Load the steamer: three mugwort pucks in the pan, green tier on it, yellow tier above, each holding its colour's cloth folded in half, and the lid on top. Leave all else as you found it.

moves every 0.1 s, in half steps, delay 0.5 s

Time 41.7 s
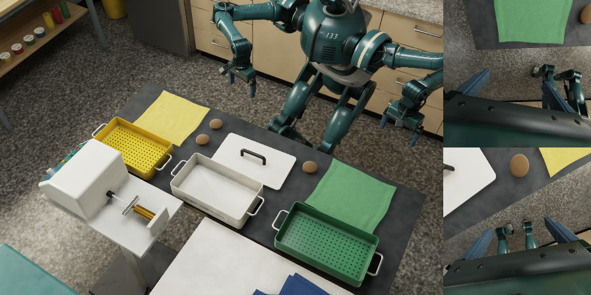C551 R500816585500600500433500574110e483771657 L637804504500600500432500574110e694764550

hold
L499502502
L495508504502498501500
L487518507503496502500e499516492
L477530513506496505500e499534484
L465540519508494506500e497542480
L453548525508494506500e491548473
L440550532509496505500e484554465
L429546539509498505500e475550460
L422544546508498503500e466546456
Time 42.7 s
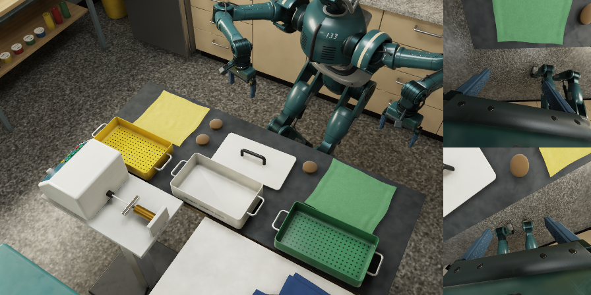C551 R500816585500600500433500574110e483771657 L636806505499600501431498573110e694765550

L417536552e458540453
L417528555502502501500e448534453
Re502500501 L420522557498506499500e443522453
Re500502500 L430514555495506496500e442510458
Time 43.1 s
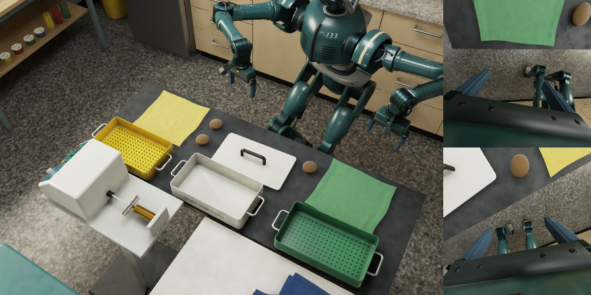C551 R500816585500600500433500574110e483771657 L627815510494600508429491570110e692776544

L439506554492504497500e442500460
Re500502500 L451506548491504495500e446492469
L464504540491504495500e454484477
L474500530491504495500e463482482
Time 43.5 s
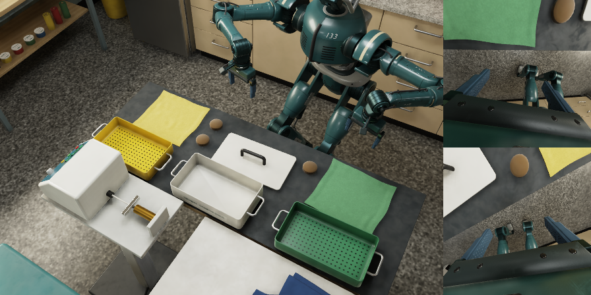C551 R500816585500600500433500574110e483771657 L609824521494599511429488569110e683785534

L482500524492502497500e470486487
L488500516496502499500e480490493
L494500508497502500500
hold
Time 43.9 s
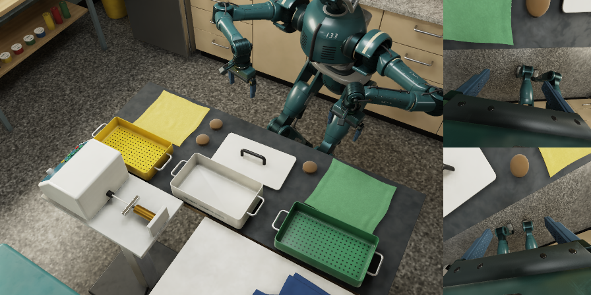C551 R500816585500600500433500574110e483771657 L596826532497600506431494572110e670785526

hold
hold
B502500501
B510502505
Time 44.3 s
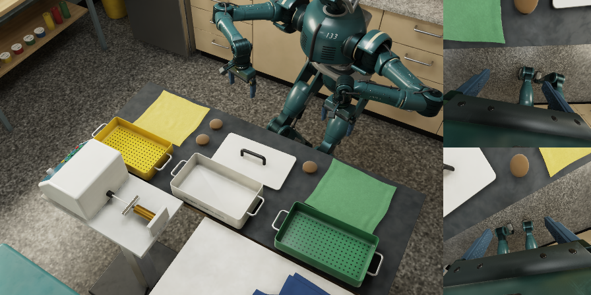C551 R500816585500600500433500574110e483771657 L591826537500600500432500573110e664782523

B522505512
B534508519
B544510524
B553512529
B559514532
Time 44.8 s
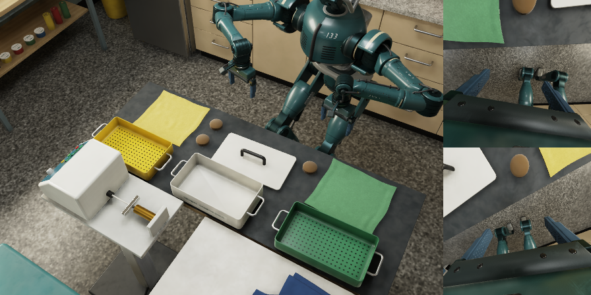C551 R500816584500600500433500574110e483771656 L591826538500600500432500574110e663782523

B563515534
B563515535
B562515535
B558514533
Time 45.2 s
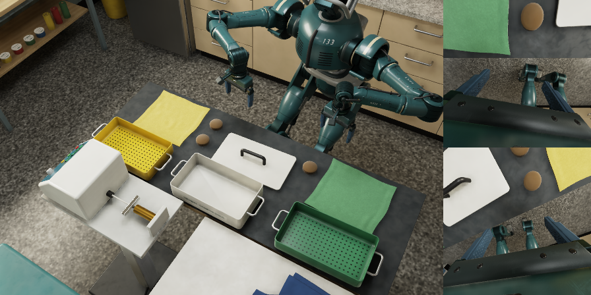C551 R496816568500600500429500570110e475771639 L589826526500600500429500570110e662782515

B553513529
B545511524
B535508519
B523505513
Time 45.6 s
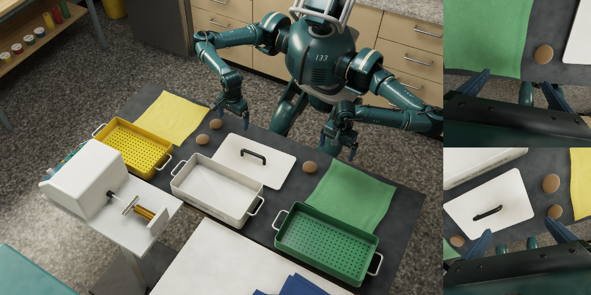C551 R489816530500600501421500562110e459771594 L586826499500600500421500562110e660782494

B511502507
hold
hold
hold
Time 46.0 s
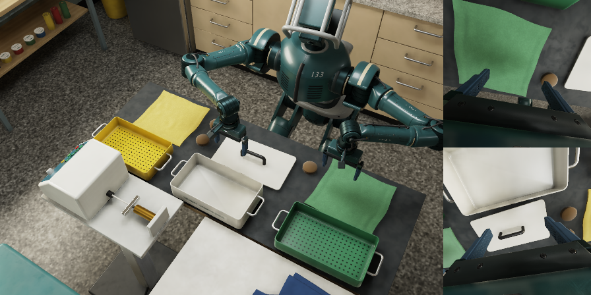C551 R487816505500600501417500556110e453771571 L586826481500600500417500556110e660782484

hold
hold
R494510528504500498500 L491506511500490500500
R487522556505500496500 L483514525500480500500
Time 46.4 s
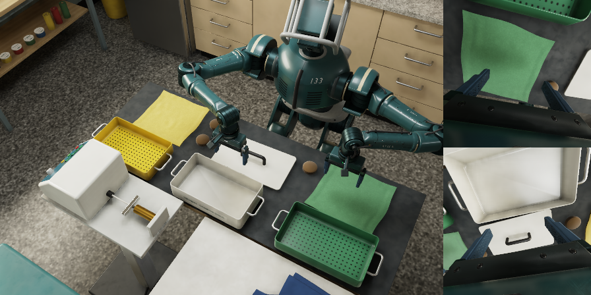C551 R487816497500600501416500554110e451771562 L587826475500600500415500553110e660782480

R482530579506500495500 L475518536500474500500
R480534591509500495472 L472520539500470500472
R480536595512500494500 L471524544502468501500
R478538597512500494500 L470524545502466501500
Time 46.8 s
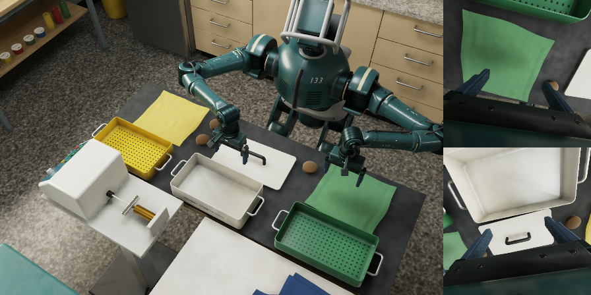C551 R487816497500600501416500554110e451771562 L586826476500600500415500553110e660782480

R478538597510500493500 L470524542500466500500
R478538597510500493500 L469524544500466500500
R478536597510500493500 L471522544502466501500
R478536597512498494500 L473522542502466501500
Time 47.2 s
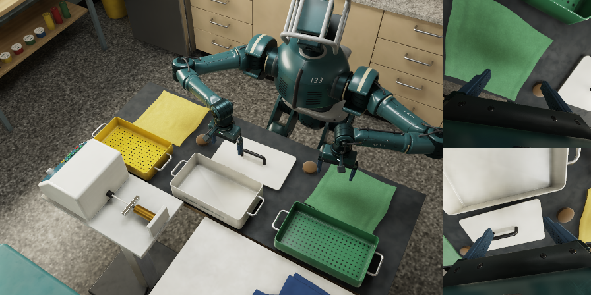C551 R483823515504600506416500554101e444775574 L581830483500600500406500534100e656782477

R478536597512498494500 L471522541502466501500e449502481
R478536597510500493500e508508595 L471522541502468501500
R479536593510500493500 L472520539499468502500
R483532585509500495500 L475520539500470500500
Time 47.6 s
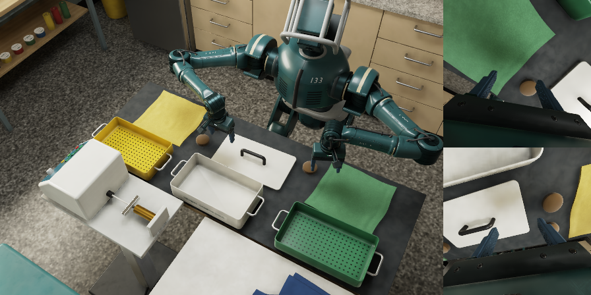C551 R478831536509599514416500554082e439781592 L574836492501600500400501510082e647783472

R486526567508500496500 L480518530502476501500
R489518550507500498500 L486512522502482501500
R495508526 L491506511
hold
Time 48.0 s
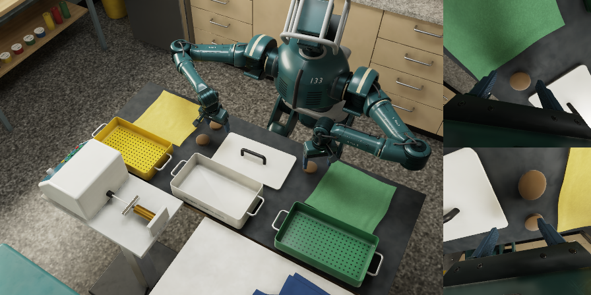C551 R474839557514597521415500553082e439784612 L568840501500600500401500485082e636784467

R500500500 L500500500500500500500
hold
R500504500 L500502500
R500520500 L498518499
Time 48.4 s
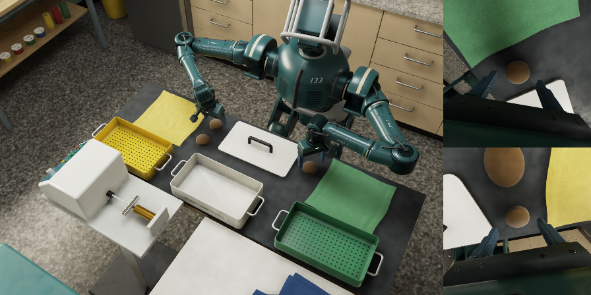C551 R471844570516595526415500553082e443786628 L564844507500600500405500469082e626787465

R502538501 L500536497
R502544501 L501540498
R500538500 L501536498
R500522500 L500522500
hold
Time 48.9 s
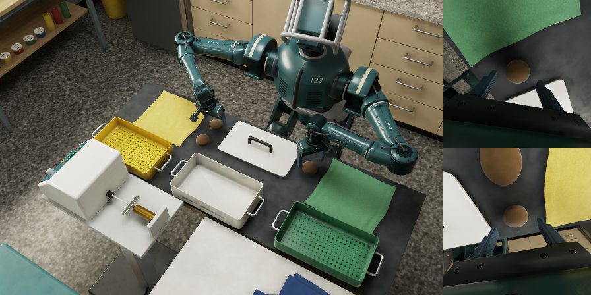C551 R471844570516595526415500553082e443786628 L564844507500600500405500469082e626787465

hold
R498500499500500500462 L500498500500500500462
hold
R500500500
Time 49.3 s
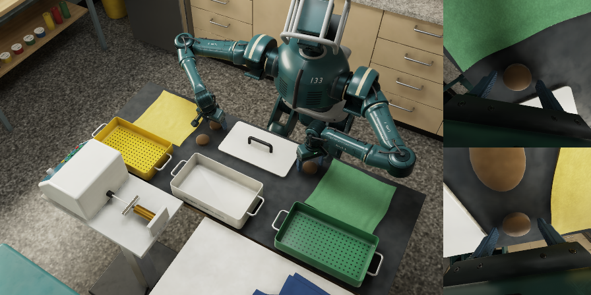C551 R471852571516595527415500553082e442788627 L564852507500600500405500469082e626791465

hold
hold
hold
hold
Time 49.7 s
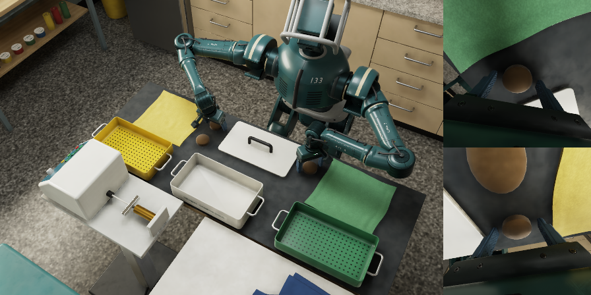C551 R471853571516595527415500553082e442788627 L564853507500600500405500469079e626792465

hold
R500472500 L500474500
R500442500 L501444498
R501416498 L500420497
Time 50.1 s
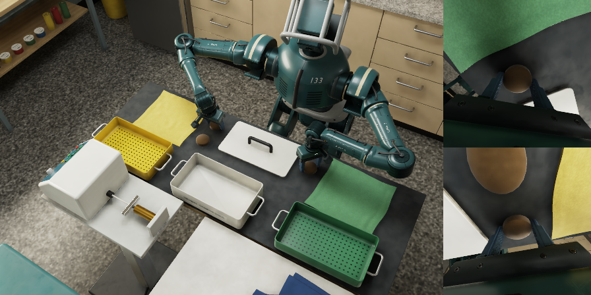C551 R471853571516595527415500553055e442788627 L564853507500600500405500469054e626792465

R499404492 L492410494498502499500
R492410468501498498500 L468414483498508499500e474444498
R487426442501496498500e483476434 L444430472500514500500
R479456419500494500500 L422458460501522498500
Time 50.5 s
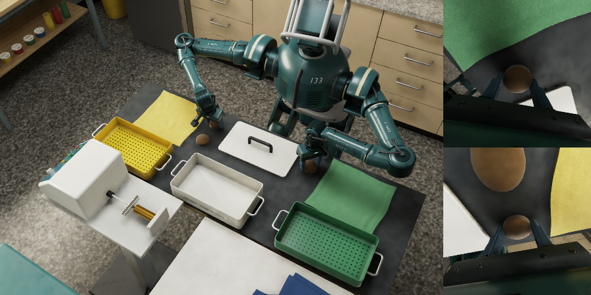C551 R471849570516595526415500553054e442788627 L564849507500600500405500469054e626791465

R478480405500494500500 L410482453500526500500
R476496400500494500500 L404496451500526500500
R475500398500494500500 L402500450499526502500
R475502398499492502500e504490402 L403502448499526502500
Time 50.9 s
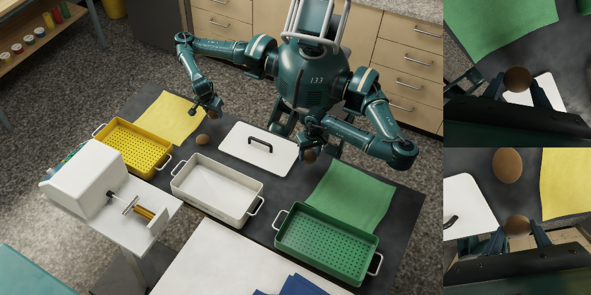C551 R470830566517595526415500552054e442785625 L560831504500600500404500473054e624780465

R477502399499492502500e511482407 L403502448499526502500
R477500399499494502500e518478408 L404502451497526500500
R474502399497494500500e524480410 L402502450497526500500
R472502398497494500500 L403502448499528502500
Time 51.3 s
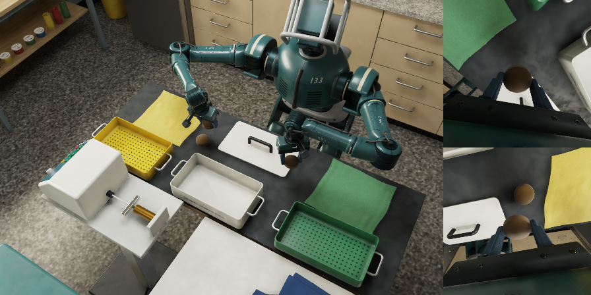C551 R465826546516595528412500548054e438781606 L541826495501600501400501491054e610778464

R475502398499492502500 L403502448499528502500
R477510399499492502500 L405510450497528500500
R476524406499492502500 L411522452497528500500
R479548429 L431546462499520502500
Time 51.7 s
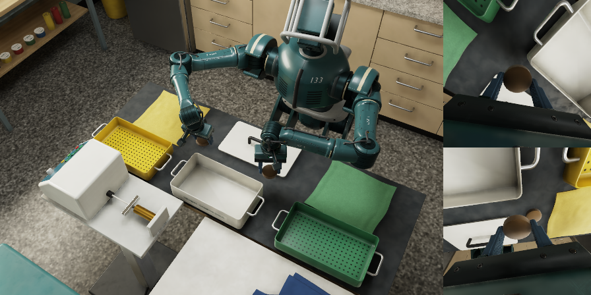C551 R460826524514595529410500544054e441778585 L520826484501600501401501511054e594778467

R488570453499498502500 L454568475498510503500
R494582475 L477582487e477536513
R495586491 L492586494e494538505
R498574499 L498576499e499536502
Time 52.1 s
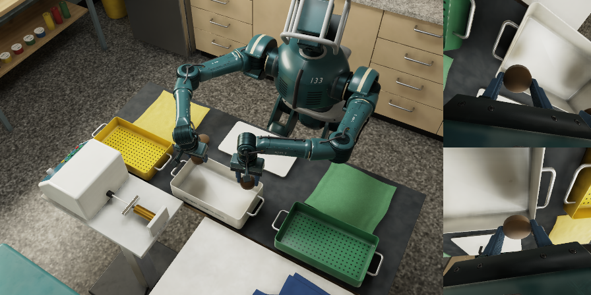C551 R455827503513595529408500539054e449777564 L500827473501600501405501531054e576779474

R500558500 L500558500500500500500
R500532500 L502532501
R499510502500500500516 L501510498500500500516
hold
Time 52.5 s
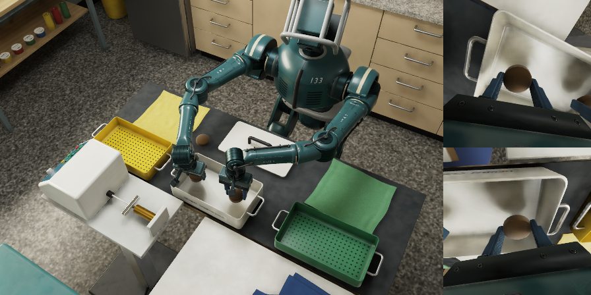C551 R453842494512595529407500538054e457783552 L491842469500600500407500537054e565785480

hold
hold
hold
hold
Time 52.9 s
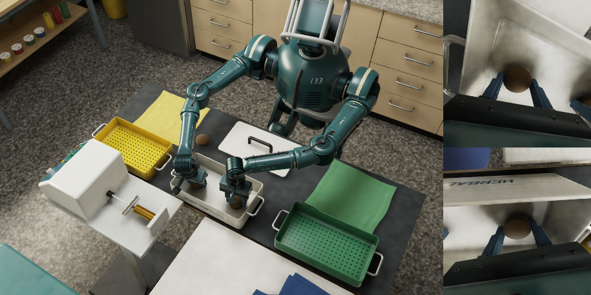C551 R453852494512595529407500538055e457790551 L491851469500600500407500537054e565791481

R500472500 L500472500
R500442500 L500442500
R502414504 L503418500
R502406514500498500500 L507410500500502500500
R501418538494490501500 L522414501498510499500e518454486
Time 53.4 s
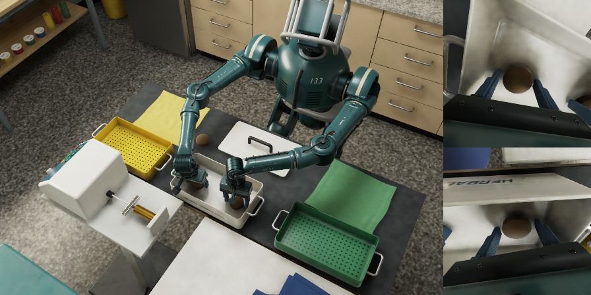C551 R452852494512595529407500537070e457790552 L491852468500600500407500537070e565791481

R503438565489482501500 L535428504498520499500e534458478
R506468588486478502500 L546454503501526498500e546474473
R507494599486476502512 L554472501501528498486e556484470
R506508590487476500500 L560484504500530500500
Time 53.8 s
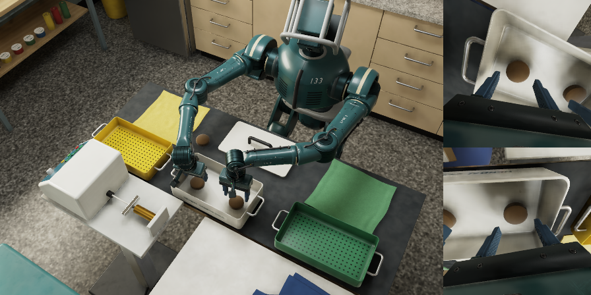C551 R453839494512595529407500537070e456784553 L492839468500600500407500538070e565786480

R506514578490480500500e473504590 L565490504500534500500
R505514552493486500500 L565496504501534498500
R503512535496490499500 L565500504501536498500
R502512527497492500500 L568504504501538498500
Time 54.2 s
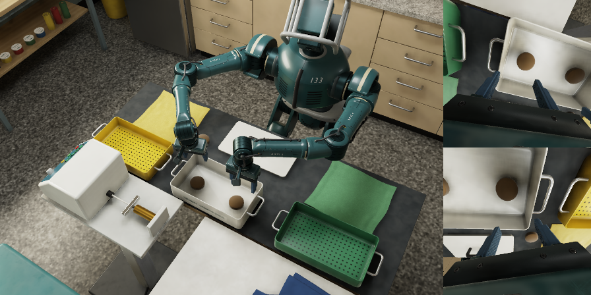C551 R453828509507597522403501525071e446777569 L500825469500600500414500551069e572778476

R502512524497492500500 L570504504501536498500
R502512524496492499500 L572504505501536498500
R502512524496494499500 L572504505501538498500
R502514524497494500500 L571504506501536498500
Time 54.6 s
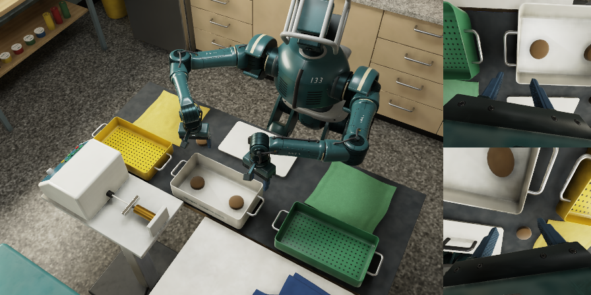C551 R455830524504599515401502512082e440778588 L513823470500600499430500571056e586777469

R502514524497494500500 L572506505501536498500
R502514524494492501500 L572506505500536500500
R502514524494492501500 L570504504500538500500
R502514524497494500500 L570504504501538498500
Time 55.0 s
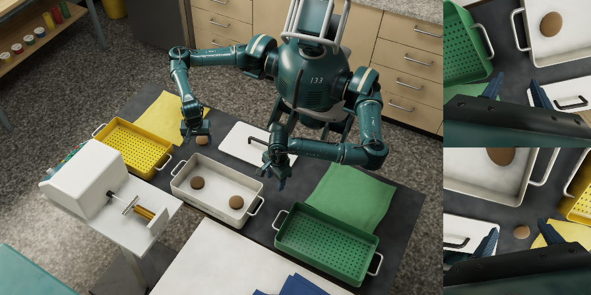C551 R455832529503599512400502506082e439780595 L529824471500600500452500588056e600779465

R502516524497494500500 L570504504500536497500
R502516524494492501500 L572504505500536497500
R502514524494492501500 L572504505500536500500e569500518
R500514526497494500500 L572504505500536500500
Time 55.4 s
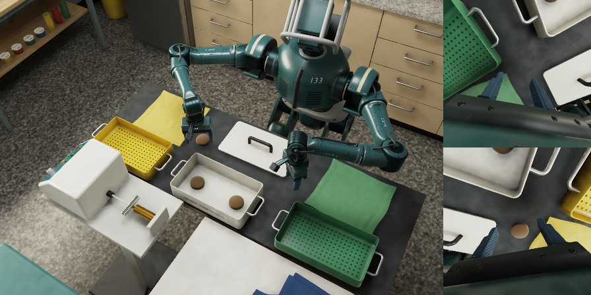C551 R455835534502600509400502501082e438781602 L544825473499600500477500597056e616781464

R500514523497494500500 L570504504501536498500
R502516524497492500500 L572506505501538498500
R502514524496494499500 L569504505501538498500
R501512521496494499500 L565504504500534500500
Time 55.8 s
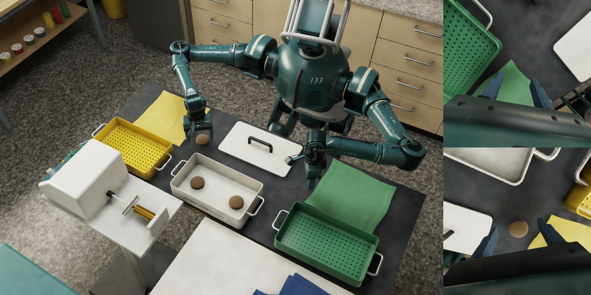C551 R456839539501600506400501495082e439783608 L559826474500600500505500600056e630782466

R501512518497494500500 L558504504498530499500
R502510514497496500500 L546504503500524497500
R501506511499498502500 L532502502501516498500
R498504506499498502500
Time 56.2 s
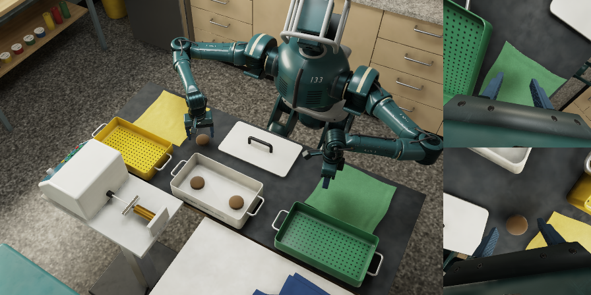C551 R456842544500600503401501490082e439784615 L575827475500600500533500595056e647783472

R499502502 L504500501500502500500
hold
hold
R500520500
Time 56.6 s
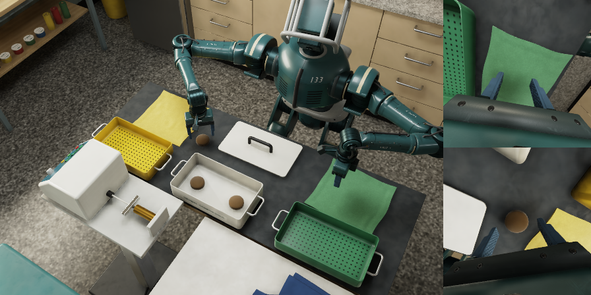C551 R456844548500600500401500487082e440785621 L586828476500600500551500586056e659784479

R500540500
R500548500
R500542500
R500524500
hold
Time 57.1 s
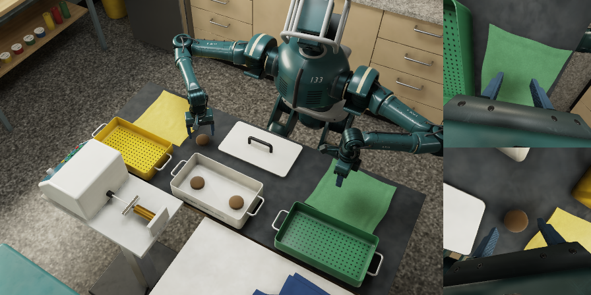C551 R456844549500600500401500486082e441785622 L587828476500600500553500585056e661784480

hold
R500500500500500500462
hold
hold
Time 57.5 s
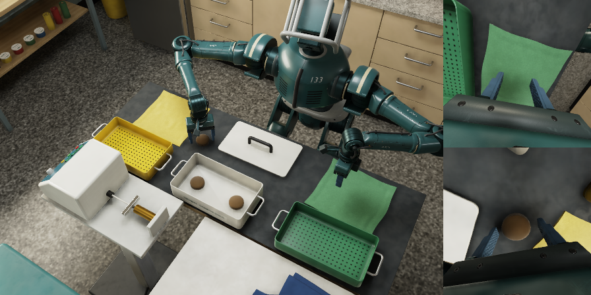C551 R456853549500600500401500486082e441787621 L587828476500600500553500585056e661784480

hold
hold
hold
hold
hold
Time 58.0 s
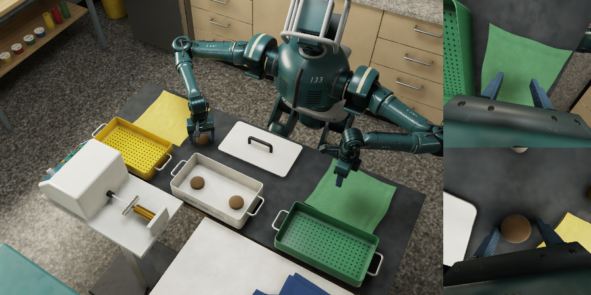C551 R456854549500600500401500486073e441787621 L587828476500600500553500585056e661784480

R500472500
R500440500
R501414498
R502404491
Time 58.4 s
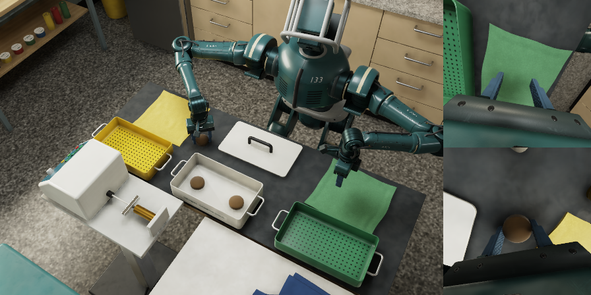C551 R456854549500600500401500486054e441787621 L587828476500600500553500585056e661784480

R508410470501508498500
R513426447501516498500e490470434
R518456421500526500500
R522480403500532500500
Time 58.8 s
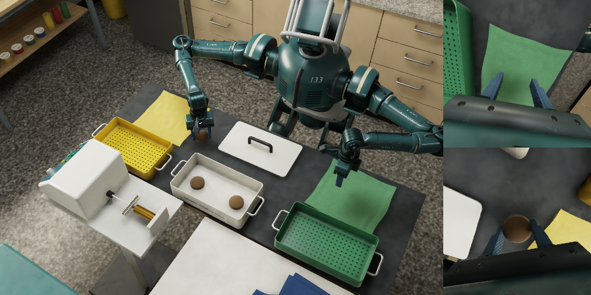C551 R456846549500600500401500486054e441786622 L587828476500600500553500585056e661784480

R525494396500534500500
R525500393500532500500
R525502393497532500500
R525502393497534500500
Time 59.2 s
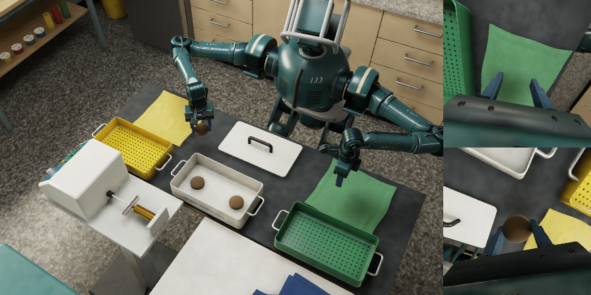C551 R459828538500600500400500497054e439779610 L587828476500600500553500585056e661785480

R525502393497534500500
R523504391500534500500
R522510396500534500500
R520520405497532500500
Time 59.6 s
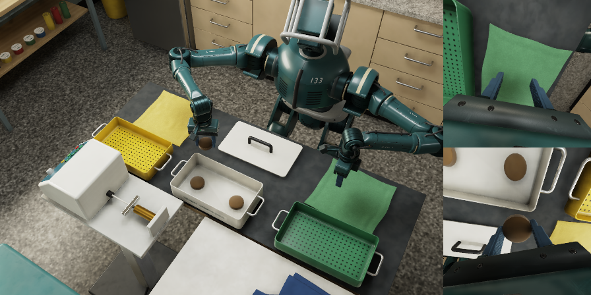C551 R463827518500600501402500519054e439778591 L587828476500600500553500585056e661785480

R516544427497524500500
R509568452499512502500
R504584475
R499586492497502500500
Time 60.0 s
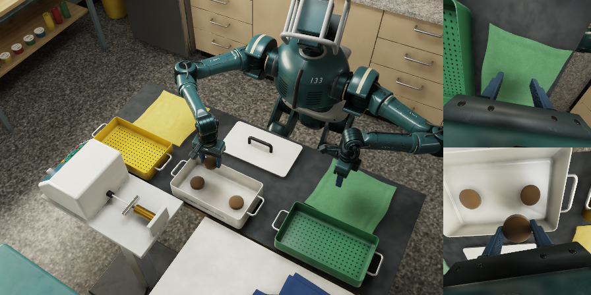C551 R468828495501600502410500543054e446777569 L587828476500600500553500585056e661785480

R498574499
R497558500
R497532500
R499512502500500500516e500500500
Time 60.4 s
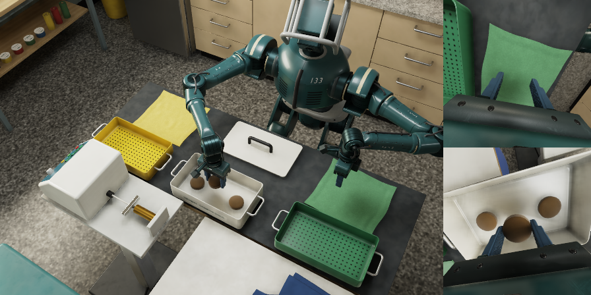C551 R472838481500600501417499555054e455781555 L587828476500600500553500585056e661785480

Re500492500
hold
R500502500
hold
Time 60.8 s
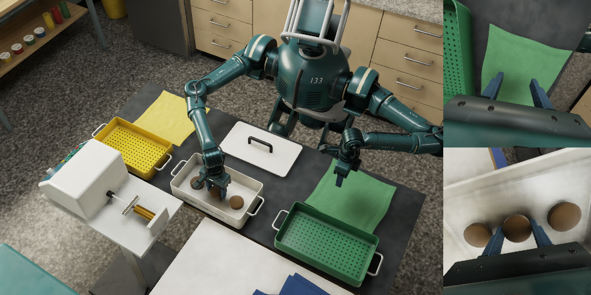C551 R472853481500600500417500556054e455788554 L587828476500600500553500585056e661785480

hold
hold
R500470500
R502438501
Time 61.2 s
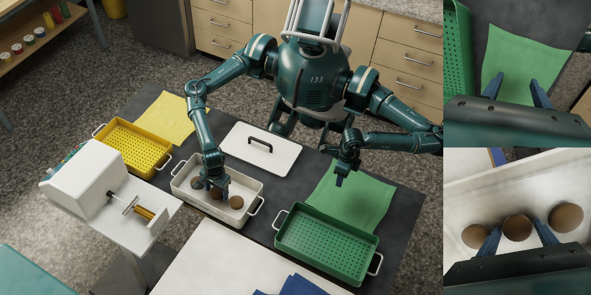C551 R472853481500600500417500556070e455788554 L587828476500600500553500585056e661784480

R506410502
R514402505
R528418509500512500500 L503500500
R543448513500524500500 L504500501
R553474516502532501500 L504502501500502500500
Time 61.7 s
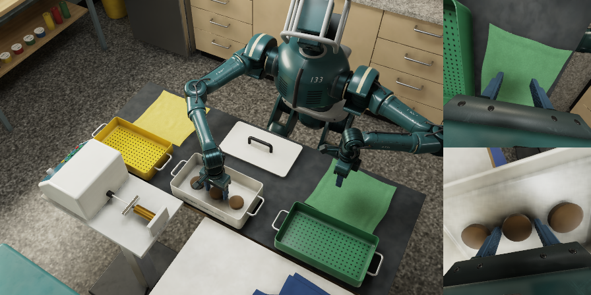C551 R472851481500600500417500556070e455787554 L587828476500600500553500585056e661784480

R561490519503538500486 L504502501
R565498520501540498500 L506502502500502500500
R568500520500538500500 L506500502500502500500
R570502521500538500500 L507500500500502500500
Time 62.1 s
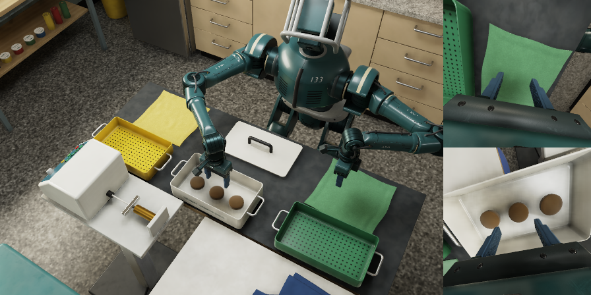C551 R475832482500600500419500559070e455778555 L587828476500600500553500585056e661784480

R570502521500540500500 L507502500
R570502521500540500500e515488487 L506502502500502500500
R570502521500540500500 L506502502
R571502522501540498500 L507500500501502498500
